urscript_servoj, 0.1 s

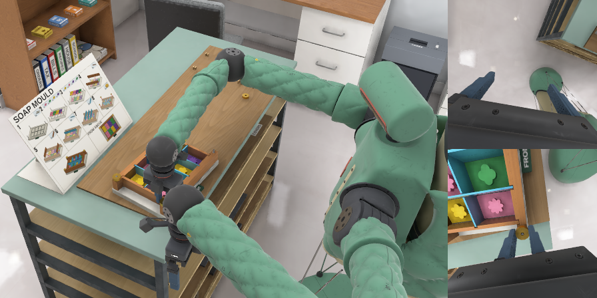R joints 94 10 -89 99 -86 91 8, 657 206 85, 0 0 -100, -99 14 0, 25. L joints 23 116 -8 128 119 -88 31, 467 510 263, 0 0 -100, 0 -100 0, 110. Torso joints 517. Base. Camera 202 1159 1289, 20 -70 -68, -95 -32 5
servoj([1.6403, 0.1681, -1.5489, 1.7300, -1.5063, 1.5921, 0.1317]) # right
rq_move(197) # right
servoj([0.4097, 2.0183, -0.1392, 2.2391, 2.0728, -1.5420, 0.5379]) # left
rq_move(0) # left
set_torso([0.517])
set_base([0.000, 0.000, 0.0000])

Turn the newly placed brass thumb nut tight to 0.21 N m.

servoj([1.6455, 0.1704, -1.5549, 1.7330, -1.5065, 1.5776, 0.6270]) # right
rq_move(255) # right
